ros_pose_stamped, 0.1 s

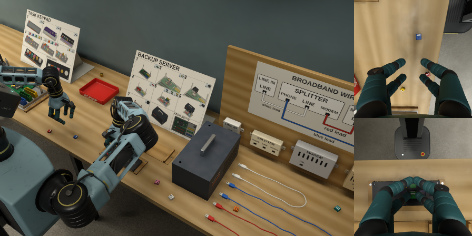R 436 -1 845, -38 1 -93, 1 100 0, 0, tips 19 -6 130, 19 7 131, -19 12 131, -19 -13 131. L 449 303 886, 0 0 -100, -100 0 0, 29, tips 19 22 131, 19 -23 131, -19 -22 131, -19 22 131. Base. Camera -162 -695 1872, 61 40 -69, 54 -84 0
right_pose: {position: {x: 0.4358, y: -0.0008, z: 0.8452}, orientation: {x: -0.007, y: -0.981, z: -0.001, w: 0.192}}
right_gripper: {position: 0.0000}
right_thumb: {thumb_x: 0.0186, thumb_y: -0.0059, thumb_z: 0.1304}
right_index: {index_x: 0.0186, index_y: 0.0073, index_z: 0.1306}
right_middle: {middle_x: -0.0186, middle_y: 0.0124, middle_z: 0.1308}
right_ring: {ring_x: -0.0186, ring_y: -0.0126, ring_z: 0.1307}
left_pose: {position: {x: 0.4490, y: 0.3032, z: 0.8856}, orientation: {x: -0.705, y: 0.709, z: 0.000, w: 0.002}}
left_gripper: {position: 0.0289}
left_thumb: {thumb_x: 0.0190, thumb_y: 0.0225, thumb_z: 0.1313}
left_index: {index_x: 0.0186, index_y: -0.0226, index_z: 0.1313}
left_middle: {middle_x: -0.0186, middle_y: -0.0220, middle_z: 0.1314}
left_ring: {ring_x: -0.0186, ring_y: 0.0222, ring_z: 0.1310}
base: {forward: 0.0000, left: 0.0000, turn_left: 0.000}

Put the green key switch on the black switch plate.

right_pose: {position: {x: 0.4366, y: -0.0012, z: 0.8396}, orientation: {x: -0.007, y: -0.982, z: -0.001, w: 0.191}}
right_thumb: {thumb_x: 0.0186, thumb_y: -0.0032, thumb_z: 0.1294}
right_index: {index_x: 0.0186, index_y: 0.0036, index_z: 0.1286}
right_middle: {middle_x: -0.0186, middle_y: 0.0075, middle_z: 0.1289}
right_ring: {ring_x: -0.0186, ring_y: -0.0077, ring_z: 0.1288}
left_pose: {position: {x: 0.4491, y: 0.3032, z: 0.8855}, orientation: {x: -0.705, y: 0.709, z: 0.000, w: 0.002}}
left_gripper: {position: 0.0287}
left_thumb: {thumb_x: 0.0182, thumb_y: 0.0229, thumb_z: 0.1317}
left_index: {index_x: 0.0186, index_y: -0.0223, index_z: 0.1313}
left_middle: {middle_x: -0.0186, middle_y: -0.0225, middle_z: 0.1313}
left_ring: {ring_x: -0.0186, ring_y: 0.0219, ring_z: 0.1309}
base: {forward: 0.0000, left: -0.0001, turn_left: 0.000}
